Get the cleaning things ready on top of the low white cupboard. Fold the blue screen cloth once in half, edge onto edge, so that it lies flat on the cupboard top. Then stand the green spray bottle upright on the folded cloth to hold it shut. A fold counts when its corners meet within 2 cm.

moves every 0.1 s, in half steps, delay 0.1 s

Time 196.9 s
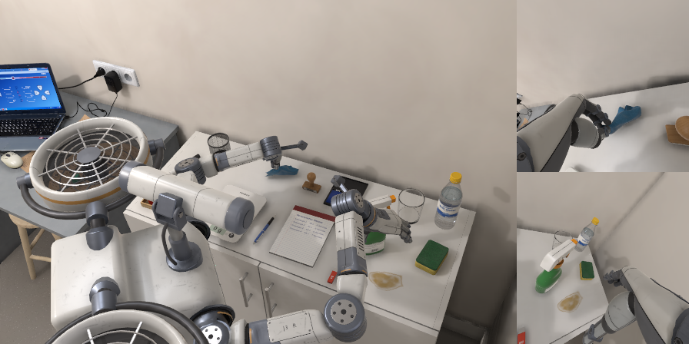C544 R551767453500600500596500529096t515488623i521606624m504606625r487607622l472604602e519732379 L484805567500600503507503400000t517456623i524444626m506447624r490457556l478458551e419766525

L537428509506512499500t498502501m500499501r500501504l501501503
L537430509504514501500i500502500r500501504l500501503
L536434507504514501500r500501503l500501503
L536438505504514499500t499500500r500501503l500501503
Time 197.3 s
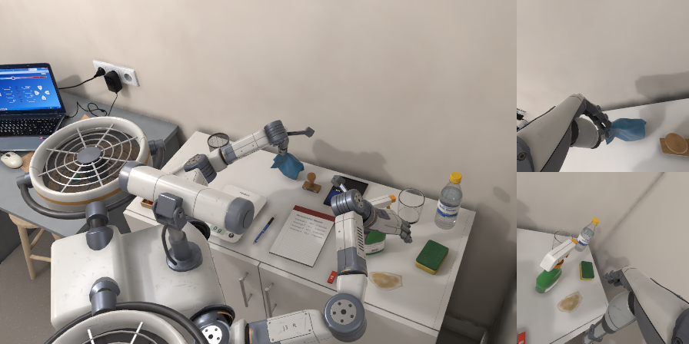C544 R551767453500600500596500529096t515488623i521606624m504606625r487607622l472604602e518732379 L492789569500600506497506400000t516459624i524446625m506446625r490459560l478460554e427764526

L530446506504512499500
L524456505502510500500r500500502l501500502
L517470505502510500500
L511482504r500500501
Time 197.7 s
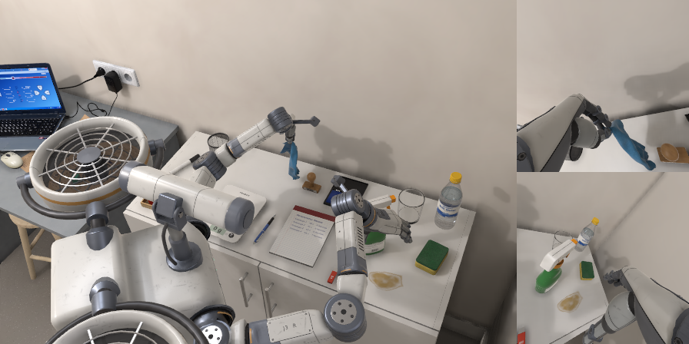C544 R551767453500600500596500529096t515488623i521606624m504606625r487607622l472604602e518732379 L498778570501600509488509401000t515459624i524446625m506446625r490459563l479461557e434762526

L505490503500504498500r500500501l500500501
hold
L500500500
hold
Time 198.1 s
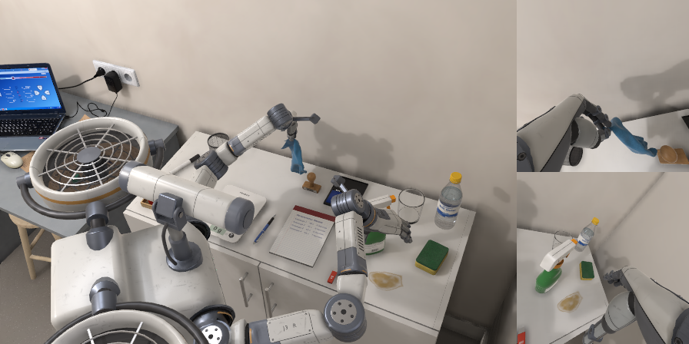C544 R551767453500600500596500529096t515488623i521606624m504606625r487607622l472604602e518732379 L499776570501600508486509401000t515459624i524446625m506446625r490459564l479461558e436761526

hold
hold
Lr500500501
hold
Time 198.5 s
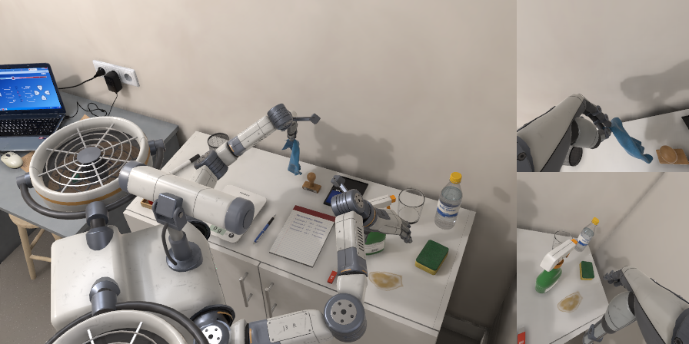C544 R551767453500600500596500529096t515488623i521606624m504606625r487607622l472604602e519732379 L500777570502600509486509401000t515459624i524446625m506446625r490459564l479461558e436761526

hold
hold
hold
hold
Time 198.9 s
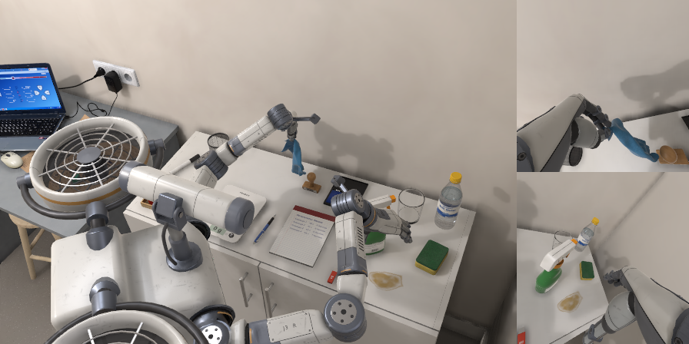C544 R551767453500600500596500529096t515488623i521606624m504606625r487607622l472604602e519732379 L500777570502600509486509401000t515459624i524446625m506446625r490459565l479461559e436761526

hold
hold
hold
hold
